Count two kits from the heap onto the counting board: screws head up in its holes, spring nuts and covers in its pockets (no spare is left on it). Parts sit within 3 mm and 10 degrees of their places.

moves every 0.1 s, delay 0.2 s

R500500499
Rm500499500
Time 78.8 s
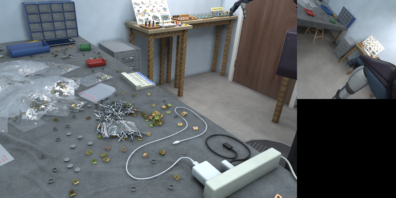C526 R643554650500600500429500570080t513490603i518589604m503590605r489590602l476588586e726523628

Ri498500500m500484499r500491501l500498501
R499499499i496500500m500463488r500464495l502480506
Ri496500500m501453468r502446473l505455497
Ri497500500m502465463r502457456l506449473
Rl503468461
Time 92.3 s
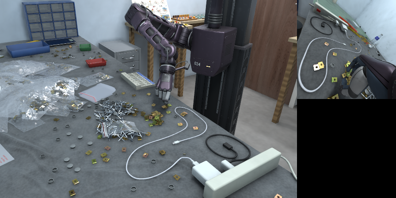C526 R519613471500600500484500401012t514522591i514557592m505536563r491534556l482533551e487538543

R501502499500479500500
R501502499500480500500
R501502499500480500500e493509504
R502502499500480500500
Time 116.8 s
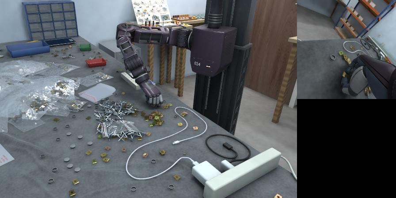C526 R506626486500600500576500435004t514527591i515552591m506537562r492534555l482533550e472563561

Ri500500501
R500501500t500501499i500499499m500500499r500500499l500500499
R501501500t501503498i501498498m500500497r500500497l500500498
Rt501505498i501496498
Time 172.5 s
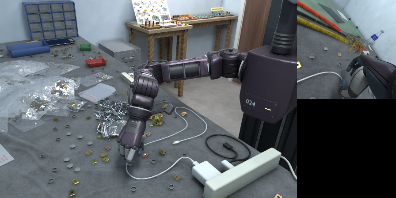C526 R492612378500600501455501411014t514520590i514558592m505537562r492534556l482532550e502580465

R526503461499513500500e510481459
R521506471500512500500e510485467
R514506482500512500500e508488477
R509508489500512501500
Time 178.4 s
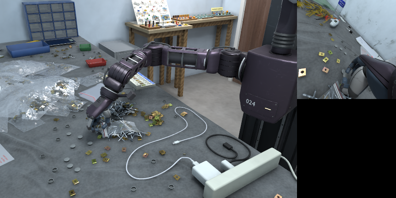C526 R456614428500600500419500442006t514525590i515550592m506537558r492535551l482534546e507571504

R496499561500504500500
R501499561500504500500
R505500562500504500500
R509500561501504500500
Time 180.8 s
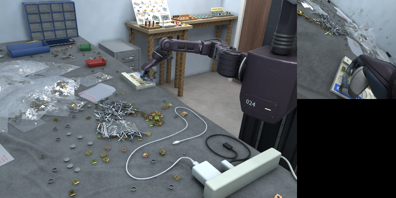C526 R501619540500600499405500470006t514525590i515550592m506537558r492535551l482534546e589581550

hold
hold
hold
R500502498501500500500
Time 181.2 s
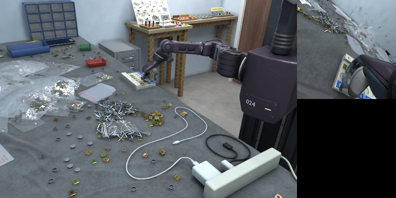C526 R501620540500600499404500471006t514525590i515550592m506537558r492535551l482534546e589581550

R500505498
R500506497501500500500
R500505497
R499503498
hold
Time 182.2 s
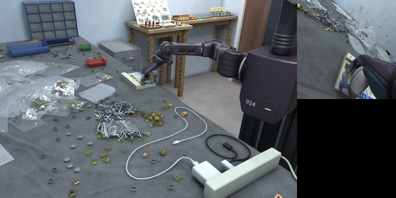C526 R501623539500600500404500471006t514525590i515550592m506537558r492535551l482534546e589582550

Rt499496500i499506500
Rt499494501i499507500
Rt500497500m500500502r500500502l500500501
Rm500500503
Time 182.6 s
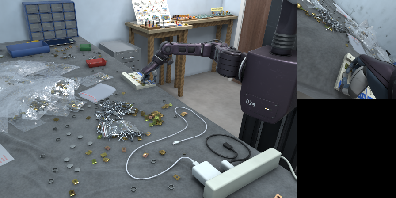C526 R501622540500600500404500471011t514522591i514555592m506537558r492535551l482534546e589582550

Rm500500503l500500501
Rm500500503r500500502l500500501
R500499499l500500501
R500497499l500500501
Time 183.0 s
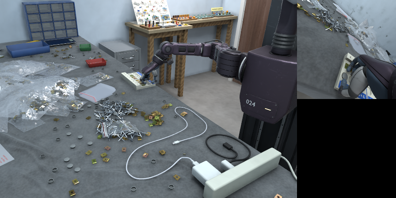C526 R501622540500600500404500471013t514521591i514557592m506537562r492535554l482534548e589582550

R500493498r500499501l500500501
R497488496
R490481491
R480478484r500500501
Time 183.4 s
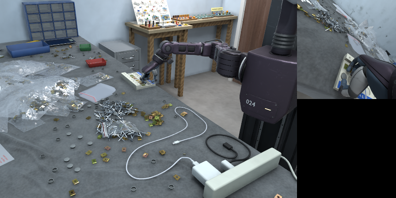C526 R501620539500600500404500471013t514521591i514557592m506537562r492534555l482534549e589581550

R468482475l500499501
R458489466e453492500
R454495460e449497497
R454498456
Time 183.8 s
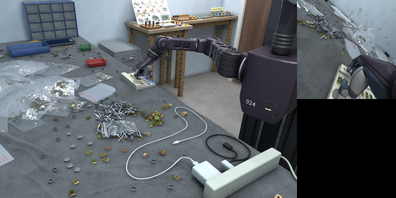C526 R488613530501600500404501471013t514521591i514557592m506537562r492534556l482533550e577576551

R456499455
R458500454
R459499452
R461500450
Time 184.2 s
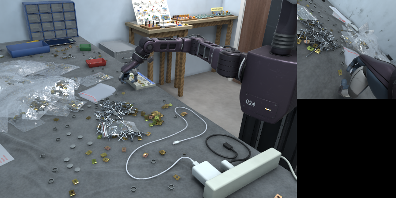C526 R471613513501600500404501471013t514521591i514557592m506537562r492534556l482533550e556574548

R463499448
R465500447
R468499446
R470499445
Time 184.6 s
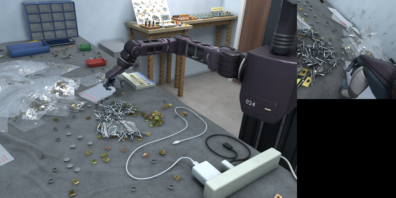C526 R458613497501600500404501471013t514521591i514557592m506537562r492534556l482533550e537572539

R473499443
R475500442
R478500442
R480499441
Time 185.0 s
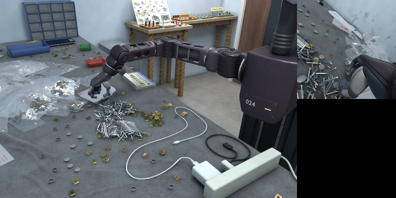C526 R446613473501600500404501471013t514521591i514557592m506537562r492534556l482533550e521572525

R483499439
R485499438
R488499438
R490499438
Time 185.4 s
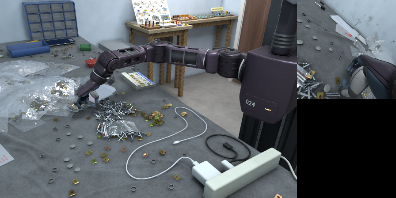C526 R439613453501600500404501471013t514521591i514557592m506537562r492534556l482533550e509573508

R493499440
R495500444
R497501453
R499503464
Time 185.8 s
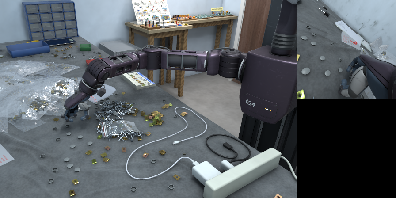C526 R435613428501600500404501471013t514521591i514557592m506537562r492534556l482533550e502573488

R500504476
R501505484500500501500
R501504491e499491494
Re499490498
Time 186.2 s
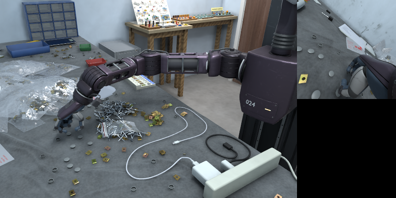C526 R434615419500600500404500471013t514521591i514557592m506537562r492534556l482533550e501574478

hold
hold
hold
hold
hold
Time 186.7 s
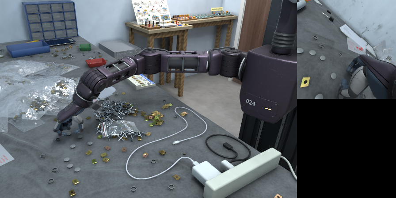C526 R434616419500600500404500471013t514521591i514557592m506537562r492534556l482533550e501572477

R502498501
hold
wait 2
R502505498t500499500i500501500
R503511495
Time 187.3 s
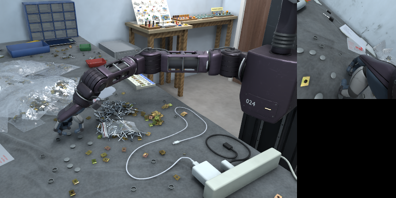C526 R434616419500600500404500471013t514521591i514558592m506537562r492534556l482533550e501572478

R504517492
R504518491
R504516493
R503513494
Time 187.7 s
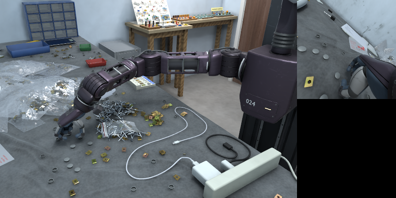C526 R435622416500600500404500471014t514520591i514558592m506537562r492534556l482533550e501574476

R503509495
R503507496
R502503498
hold
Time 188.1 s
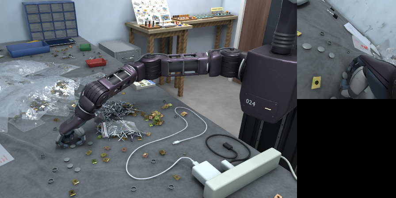C526 R436626415500600500404500471014t514520591i514558592m506537562r492534556l482533550e501576474

hold
Rt500505500i500495500
hold
hold
R501500500i500496501
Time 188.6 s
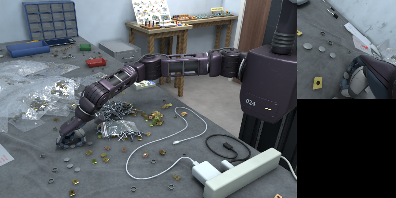C526 R436626414500600500404500471010t514524591i515555591m506537562r492534556l482533550e501576474

Rt500501500i500496501
Rt500499500i500495500
Rt500499499i500499499
Rt500503498i500498498m500500498r500500498l501500498
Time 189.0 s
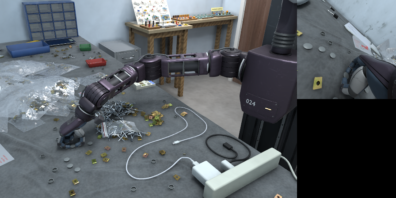C526 R436626414500600500404500471007t514524591i515551592m506537562r492534556l482533550e501576474

Rm500500497
Rt501505499i501497500r500500497
Rm500500497l501500498
Rr500500498
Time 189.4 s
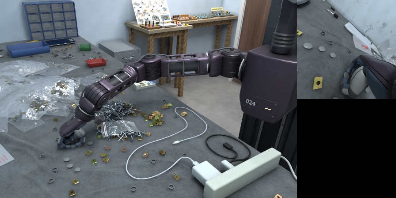C526 R436626415500600500404500471006t515525590i515551591m506537559r492534553l482533548e501576474

Ri500496499m500500497r500500498l500500498
R501499500r500500498l500500498
R501495500t500503499i500497499m500500498r500500498
R501489501r500501498l500501499
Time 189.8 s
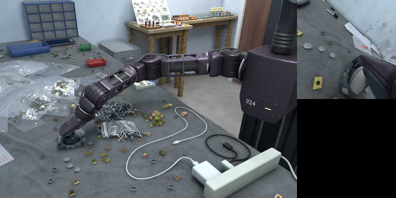C526 R436626414500600500404500470005t515526590i515551592m506537556r492534551l482533545e501576474

R502480505t500502499
R503474511m500500501r499501500
R506473526l500500501
R509477542i500498499r500500501
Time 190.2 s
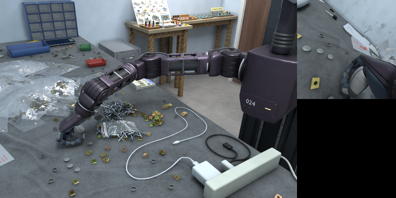C526 R436619417500600500404500470006t515525590i515551592m506537556r492535550l482534545e501574477

R512486555m500500501
R514493560r500500501l500500501
R516498561500499500500
R518499561
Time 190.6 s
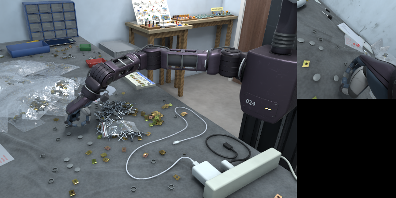C526 R441614437500600500404500471006t515525590i515551592m506537557r492535551l482534546e504572496

R519500561m500500501
R520500561
R521499559
R522499559
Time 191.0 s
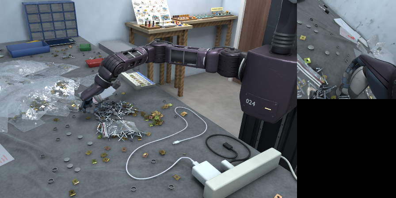C526 R448614460499600500405499470006t515525590i515551592m506537558r492535551l482534546e514572516

R524500559e539500543
R525500557e541501540
R526499557
R527499557e545502534
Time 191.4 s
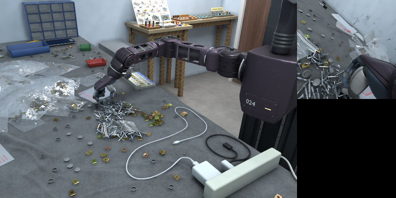C526 R456614480499600500405499470006t515525590i515551592m506537558r492535551l482534546e529572533

R529499555e547502530
R530500555e548503527
R531500554e549502522
R532500553e549504518
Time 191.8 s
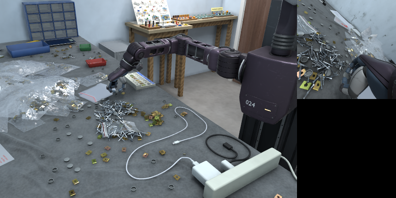C526 R468614501499600500405499470006t515525590i515551592m506537558r492535551l482534546e547573544

R534500553e550505515
R535500552e548506511
R536500552500500499500
R536500550
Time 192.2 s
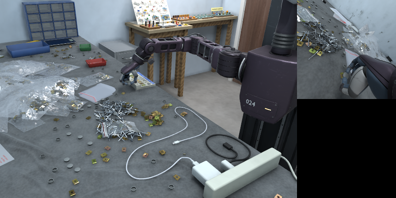C526 R480614522499600500405499470006t515525590i515551592m506537558r492535551l482534546e566574550

R534502545
R531504539
R524508529
R517511520
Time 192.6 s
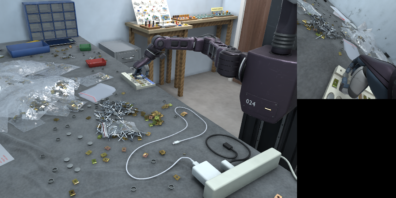C526 R494615539499600500405499470006t515525590i515551592m506537558r492535551l482534546e582576551

R509513510
R504511504500500500500
R501507501
R500503499
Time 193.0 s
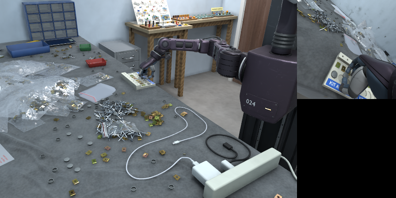C526 R499619545500600500405499470006t515525590i515551592m506537558r492535551l482534546e587578550

hold
hold
R500499499
hold
hold
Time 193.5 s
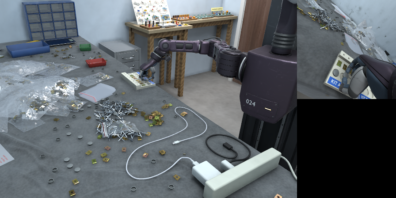C526 R499620545500600500405499470006t515525590i515551592m506537558r492535551l482534546e587579550

R499500498
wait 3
R500502499
R500505499
R500507499
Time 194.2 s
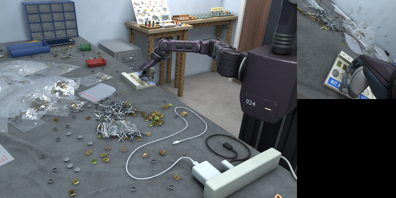C526 R499620545500600500405499470006t515525590i515551592m506537558r492535551l482534546e587579550

R500506499e498505500
Re498504500
hold
hold
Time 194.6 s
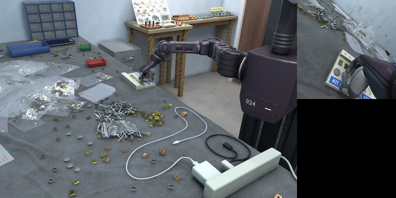C526 R499623545500600500405499470006t515525590i515551592m506537558r492535551l482534546e587580550

hold
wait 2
Rt500501500i500499499
Rt499500500i500499500
Rt500498500i500502500
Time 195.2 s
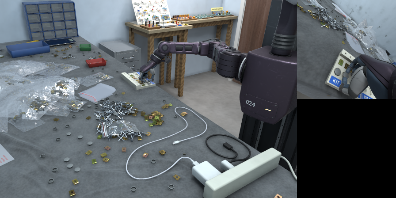C526 R499622545500600500405499470006t515525590i515551591m506537558r492535551l482534546e587580550

Rt500496500i500504500
Rt500495501i500504500
Rt500498500i499504500m500500501r500500501l500500501
Rm500500503r500500502
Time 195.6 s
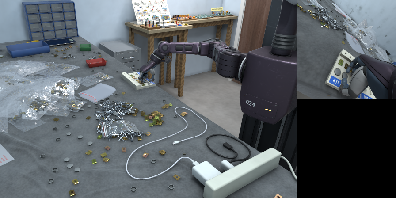C526 R499622545500600500405499470011t514521591i515554592m506537558r492535551l482534546e587580550

Rr500499503l500500501
R500498499i500501500m500500503l500500501
Rr500500502l500500501
R500495498501500499500l500500501
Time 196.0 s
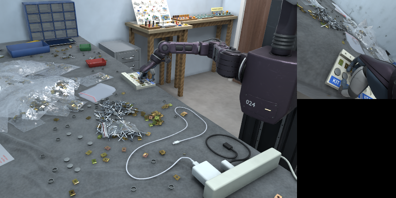C526 R499622545500600500405499470013t514521591i514557592m506537561r492534554l481534548e587580550

R499491497r500500501l501500501
R495484492501499499500
R489478485500498500500l501500501
R480479472500497500500
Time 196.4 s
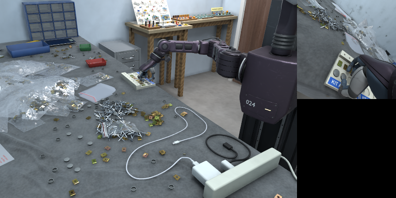C526 R498618543501600501405501469013t514521591i514557592m506537562r492534555l482534549e586578550

R472486460500496500500e467494500
R467493450500496500500l500499501
R465497447500497500500
R466499445500497500500
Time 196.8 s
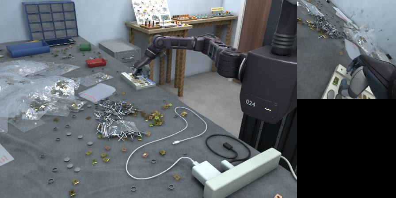C526 R487613529501600500406501465013t514521591i514557592m506537562r492534555l482533550e575575551

R467500444500497500500
R469500444500497501500e453500486
R471500444500497501500
R472499443500497501500
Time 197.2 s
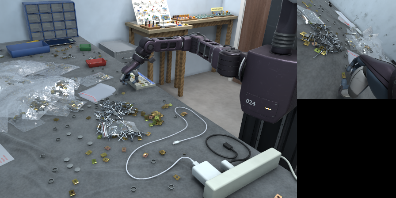C526 R475613511501600501408501462013t514521591i514557592m506537562r492534555l482533550e557572548

R473499442500497500500
R475499441500497500500
R477500441500497500500
R478499441500497501500
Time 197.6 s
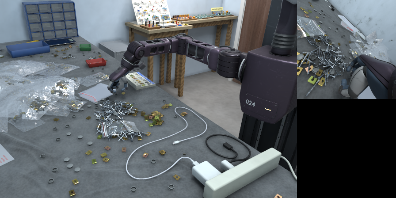C526 R463613487501600501410501457013t514521591i514557592m506537562r492534555l482533550e539572540

R480500440500496501500
R482500440
R483500439500497500500
R484499438500497501500
